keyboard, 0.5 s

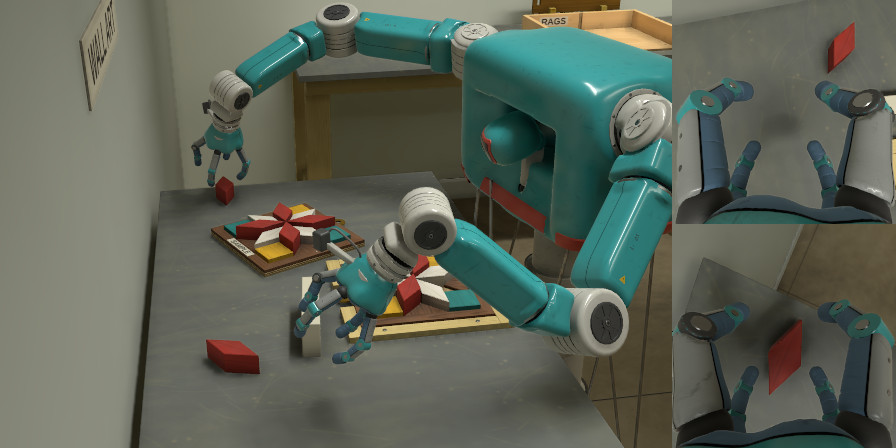R -274 693 1819, -22 92 34, 94 29 -16, 83, tips 0 -48 123, 47 0 123, 0 48 123, -48 0 123. L -30 623 1013, -64 77 5, -50 -46 74, 75, tips 0 45 123, 44 0 123, 0 -44 123, -44 0 123. Base. Camera 759, -1 42 91, 100 2 0

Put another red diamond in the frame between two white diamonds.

R> f17 x8 thumb 0 2 0 index -1 0 0 middle 0 -2 0 ring 2 0 0
